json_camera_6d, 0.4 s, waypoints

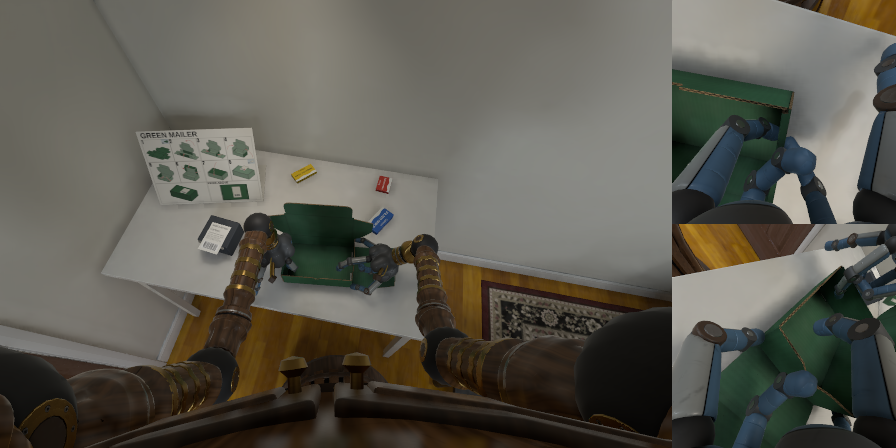R 60 173 1163, -76 36 54, -7 -88 48, 159, tips 0 -50 177, 67 0 179, 0 129 168, 26 0 114. L -183 141 1172, 13 47 87, -65 71 -28, 101, tips 0 146 157, 14 -4 171, 3 26 110, -19 -7 183. Base. Camera 1140, 0 -48 -88
{"right": {"position": [0.060, 0.173, 1.163], "rotation": [-0.644, -0.325, -0.693, -0.072, -0.876, 0.478], "gripper": 0.159, "thumb": [0.000, -0.050, 0.177], "index": [0.067, 0.000, 0.179], "middle": [0.000, 0.129, 0.168], "ring": [0.026, 0.000, 0.114]}, "left": {"position": [-0.183, 0.141, 1.172], "rotation": [0.750, 0.529, -0.397, -0.648, 0.706, -0.284], "gripper": 0.101, "thumb": [0.000, 0.146, 0.157], "index": [0.014, -0.004, 0.171], "middle": [0.003, 0.026, 0.110], "ring": [-0.019, -0.007, 0.183]}, "base": [0.000, 0.000, 0.000]}

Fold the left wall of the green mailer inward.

{"right": {"position": [0.058, 0.171, 1.163], "rotation": [-0.642, -0.329, -0.692, -0.065, -0.877, 0.477], "gripper": 0.186, "thumb": [0.000, -0.078, 0.180], "index": [0.067, 0.000, 0.179], "middle": [0.000, 0.129, 0.168], "ring": [0.026, 0.000, 0.114]}, "left": {"position": [-0.181, 0.147, 1.179], "rotation": [0.744, 0.530, -0.406, -0.654, 0.701, -0.283], "gripper": 0.101, "thumb": [0.000, 0.146, 0.156], "index": [0.005, 0.000, 0.165], "middle": [-0.004, 0.026, 0.117], "ring": [-0.009, -0.012, 0.178]}, "base": [0.000, 0.000, 0.000]}
